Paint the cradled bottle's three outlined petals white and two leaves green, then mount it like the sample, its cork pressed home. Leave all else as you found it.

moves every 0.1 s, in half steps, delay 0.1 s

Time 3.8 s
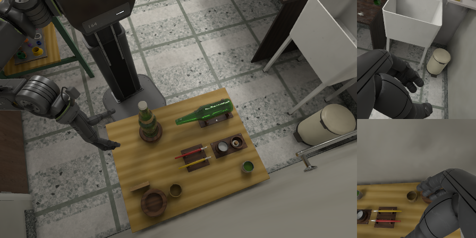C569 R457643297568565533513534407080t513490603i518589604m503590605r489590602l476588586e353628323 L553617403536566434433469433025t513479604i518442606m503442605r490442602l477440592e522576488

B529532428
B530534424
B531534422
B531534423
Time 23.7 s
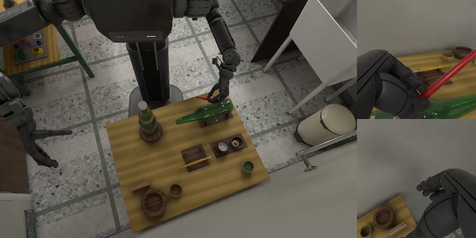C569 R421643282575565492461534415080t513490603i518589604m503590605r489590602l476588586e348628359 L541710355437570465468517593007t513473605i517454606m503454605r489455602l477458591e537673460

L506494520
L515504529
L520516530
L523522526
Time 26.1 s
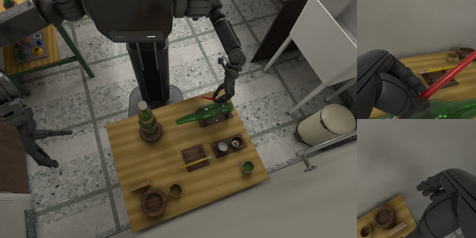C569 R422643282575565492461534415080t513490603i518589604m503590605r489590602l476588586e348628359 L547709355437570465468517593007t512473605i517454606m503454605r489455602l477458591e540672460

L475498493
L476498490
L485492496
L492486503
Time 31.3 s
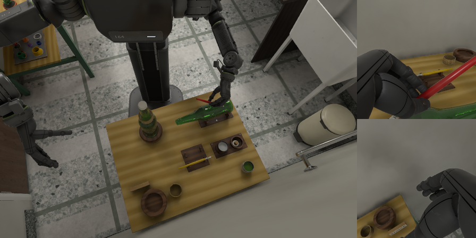C569 R422643282575565492461534415080t513490603i518589604m503590605r489590602l476588586e348628359 L542708351438570465467517593007t512473605i518454606m503453606r489454602l477458591e541674458

L501482502
L501488502
hold
hold
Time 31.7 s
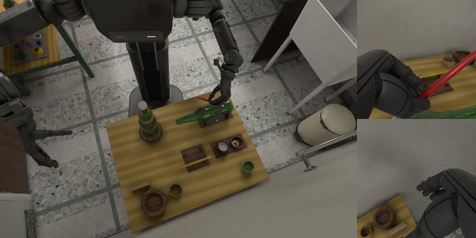C569 R422643282575565492461534415080t513490603i518589604m503590605r489590602l476588586e348628359 L542706351437570465467517593007t513473605i518454606m504453605r489454602l477458591e542673459

hold
L515502497
L528508491498498501500
L535516488
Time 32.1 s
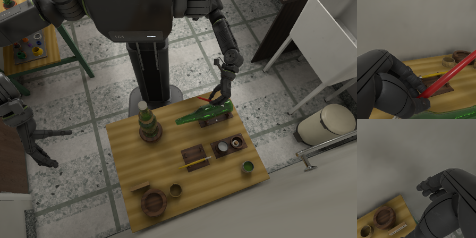C569 R421643282575565492461534415080t513490603i518589604m503590605r489590602l476588586e348628359 L542705351437570465468517593007t513473605i518454606m504453605r489454602l477458591e542673458

L534520489
L520518498
L506512505
L491504511
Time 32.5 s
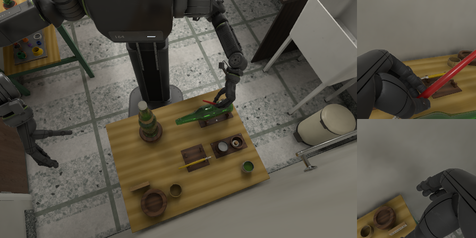C569 R422643282575566492461534415080t513490603i518589604m503590605r489590602l476588586e348628359 L548709349437569464467517593007t513473605i518454606m504453605r489454602l477458591e544675455

L484498511
L479496512
L477498513
L474498511m500501500r501502499
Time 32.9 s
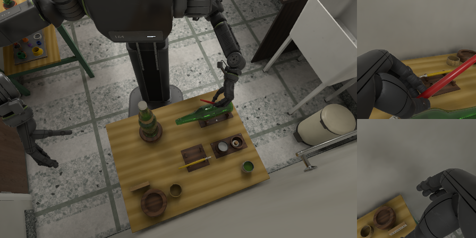C569 R421643282575565492461534415080t513490603i518589604m503590605r489590602l476588586e348628359 L546709350437569464467518593007t512473605i518454605m504453605r489454602l477458591e542674457

L472498509
L480492506
L492486506
L501482504
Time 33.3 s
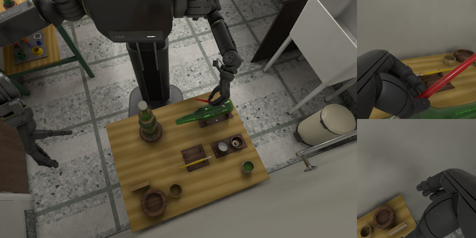C569 R422643282575565492461534415080t513490603i518589604m503590605r489590602l476588586e348628359 L541709352438569464467518593007t513473605i518454606m504453605r490454602l477458591e540674459

L502482503
hold
L501494502
hold
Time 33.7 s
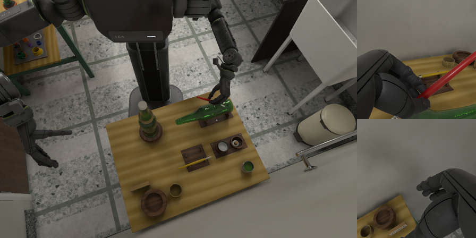C569 R422643282575565492461534415080t513490603i518589604m503590605r489590602l476588586e348628359 L541706352437569464467517593007t513473605i518454606m504453605r490454602l477458591e540672460

hold
hold
L498480497501500497500
L494468487501498494500
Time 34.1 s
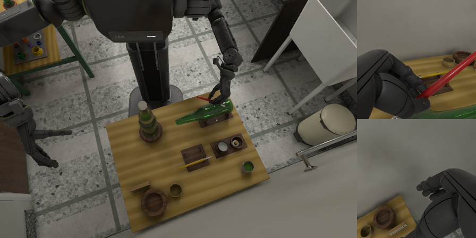C569 R422643282575565492461534415080t513490603i518589604m503590605r489590602l476588586e348628359 L541706352437569464467517593007t513473605i518454606m504453605r490454602l477458591e540672460

L480484458504496481500
L470512428506494469500
L463534404507492461500e469592410
L462540395508490458500e448600393
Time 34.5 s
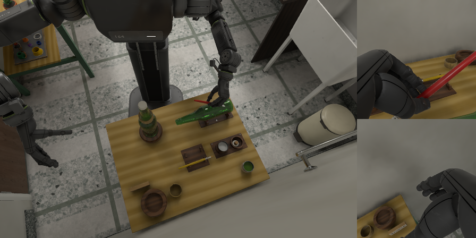C569 R422643282575565491461534415080t513490603i518589604m503590605r489590602l476588586e348628359 L539703348443574465467518593007t513473605i518454606m504453605r490454602l477458591e542676455

L461544394508490455500e454588388
L460542396510490454500e473568387
L460544396510490454500e482554386
L460544396508490455500e488544384
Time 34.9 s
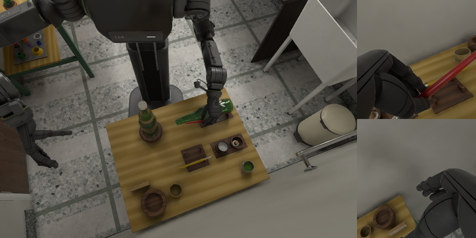C569 R421643282575566492461534415080t513490603i518589604m503590605r489590602l476588586e348628359 L532712327468589467467522592007t513473605i518454606m504453605r490454602l477458591e535692437

L458546397508492455500e496534381
L461550401509492457500e493524384
L468564422508494465500t502487496i500507498m499502499r500501500e498514406
L478578447505496475500e494506439
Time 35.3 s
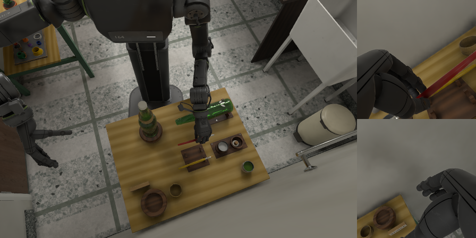C569 R421643282575566492461534415080t513490603i518589604m503590605r489590602l476588586e348628359 L525721308495596471468526591007t513473605i518454606m504453605r490454602l477458591e533698416

L490580475e494504470
L498566494e490502490
L501542502e494502499
L502520503500500500500
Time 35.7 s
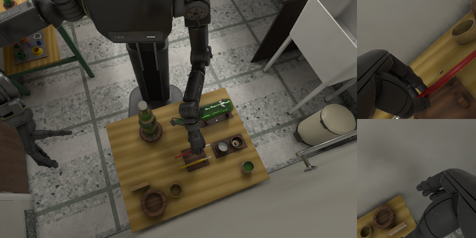C569 R421643282575565492461534415080t513490603i518589604m503590605r489590602l476588586e348628359 L523732301506596473470528591006t513472605i518453606m503453605r490454602l477458591e531699408

hold
hold
hold
hold
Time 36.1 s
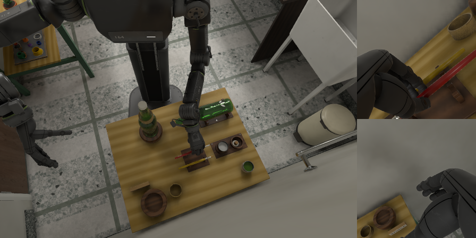C569 R421643282575565492461534415080t513490603i518589604m503590605r489590602l476588586e348628359 L523736301506596473470528591006t513472605i518453606m503453605r490454602l477458591e531700408

Lt501487496i499509497r500502499
hold
L502500503
hold
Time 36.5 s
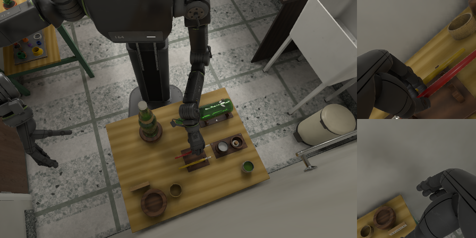C569 R421643282575565492461534415080t513490603i518589604m503590605r489590602l476588586e348628359 L523736301506596473470528591006t513472605i518453606m503453605r489454602l477458591e531700408

hold
hold
L503506501500502500500
L504512502498504501500
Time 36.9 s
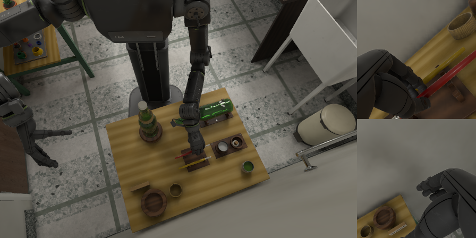C569 R421643282575565492461534415080t513490603i518589604m503590605r489590602l476588586e348628359 L523736301506596473470528591006t513472605i518453606m503453605r489454602l477458591e531699408

L502518503498506501500
L502518503
L501518502
L501514502t500487496r500501500
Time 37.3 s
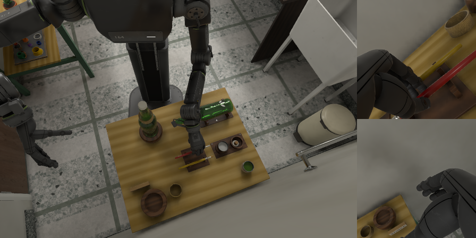C569 R421643282575565492461534415080t513490603i518589604m503590605r489590602l476588586e348628359 L523739301505596472472528592006t513472605i518453606m503453605r489454602l477458591e532699409

L501510502
hold
hold
hold
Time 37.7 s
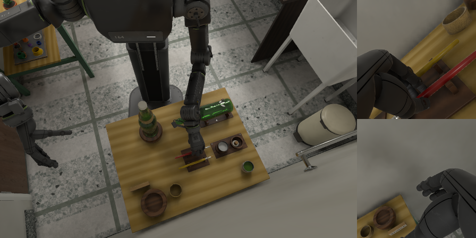C569 R421643282575565492461534415080t513490603i518589604m503590605r489590602l476588586e348628359 L523741301505596472472528592006t513472605i518454606m503453605r489454602l477458591e532699409

L501498502t500493499i499504499m500501500
Lt500501500i500501500m500501500r500501500
Li500499500m500499500r500499500l500499500
Lt500501500i500498500m500498500r500498500l500498500
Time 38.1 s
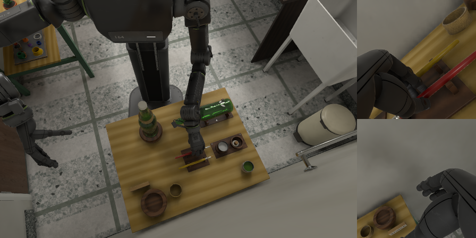C569 R421643282575565492461534415080t513490603i518589604m503590605r489590602l476588586e348628359 L523741301505596472472528592008t513473605i518453607m503453605r489454602l477458591e532699409

Lt500501500i500497500m500497500r500497500l500497500
Lt500502500i500497500m500496500r500496500l500496500
Lt500507499i500489499m500492499r500492500l500487500
L499496503t500506499i500491499m500492500r500492500
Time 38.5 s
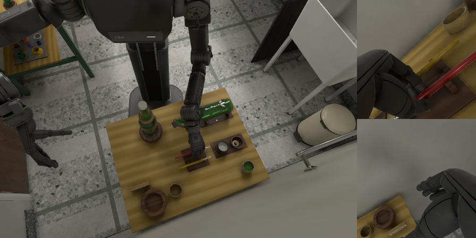C569 R421643282575565492461534415080t513490603i518589604m503590605r489590602l476588586e348628359 L523741301505596472472528592012t513475605i518450607m503450605r489451602l477455591e532699409

L499480503t500503499r500493500
L501460504i499498500l500493500
L504438499502498499500
L506428488m501500500
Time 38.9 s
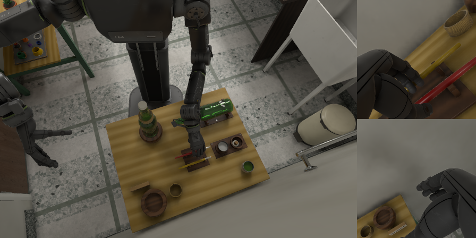C569 R421643282575565492461534415080t513490603i518589604m503590605r489590602l476588586e348628359 L523738301505596472472528592025t513480604i518442606m503442605r489442602l476443591e532699409

L515440463503494498500
L521464442503490498500
L519500450
L511524473
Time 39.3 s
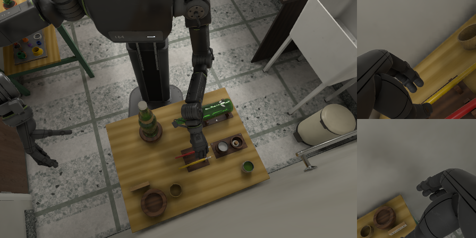C569 R421643282575565491461534415080t513490603i518589604m503590605r489590602l476588586e348628359 L525728296507596474469527591025t513479604i517442606m504442605r489442602l476440592e533699402

L504528495
L501514502500500500500
hold
hold
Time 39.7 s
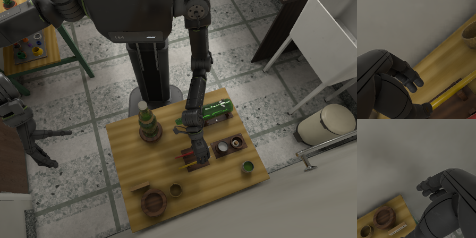C569 R421643282575565492461534415080t513490603i518589604m503590605r489590602l476588586e348628359 L527731292507596475468526591025t513479604i517442606m504442605r489442602l476440592e532699399

hold
L501500502
hold
L501508502e507498495
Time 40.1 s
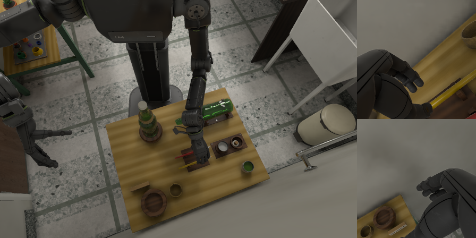C569 R421643282575565492461534415080t513490603i518589604m503590605r489590602l476588586e348628359 L527732292507597475468526591025t513479604i517442606m504442605r489442602l476440592e532699399

L503522498
L503532493
L504536492
L502534492
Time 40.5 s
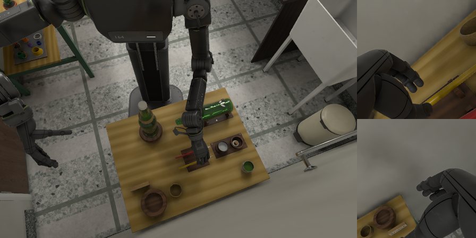C569 R421643282575565492461534415080t513490603i518589604m503590605r489590602l476588586e348628359 L527735292507597475468526591025t513479604i517442606m504442605r489442602l476440592e532699398

L503532493e504498488
L502524496e509498489
Le510498493
L503504501
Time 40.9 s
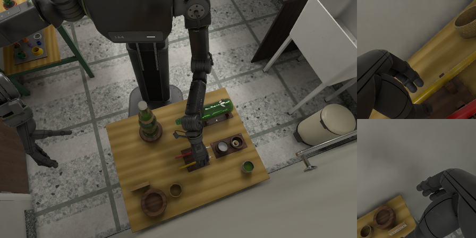C569 R421643282575565492461534415080t513490603i518589604m503590605r489590602l476588586e348628359 L527741290507597475468526591025t513479604i517442606m504442605r489442602l476440592e532699397

hold
L501500502t500496501i500507500m500505500r500506500l501505500
hold
Lt500496500i500507499m500505500r500506500l500505500
